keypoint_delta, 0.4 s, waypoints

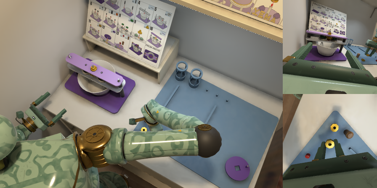R 5 1133 379, 0 100 0, -38 0 92, 27. L -428 1046 476, 70 -4 72, 72 1 -70, 110. Base. Camera 2025, -4 90 44, 100 4 0

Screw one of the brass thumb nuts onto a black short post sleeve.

R450420604497501530502501468 L500500500500500501500501501 B500500500
